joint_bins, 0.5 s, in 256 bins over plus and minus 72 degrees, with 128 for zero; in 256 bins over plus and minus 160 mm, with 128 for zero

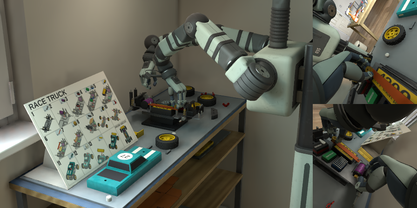R joints 105 -1 24 35 -38 -72 -39, 583 -14 143, -21 -7 -98, 4 100 -8, 15, tips 14 20 91, 14 59 91, 5 37 62, -8 34 55. L joints 128 -16 13 78 -24 -84 -153, 433 52 111, 0 -1 -100, 96 -28 0, 13, tips 13 -26 105, 21 -52 105, 6 -51 106, -9 -36 47. Torso joints 676. Base. Camera -366 1640 772, 46 -82 -35, -87 -49 -1

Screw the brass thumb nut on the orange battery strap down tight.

128 128 128 128 128 128 128 48 128 128 128 128 128 128 128 128 128 128 128 128 127 161 149 144 151 154 174 77 128 133 128 128 124 128 128 122 128 128 128 129 128 128 128 128
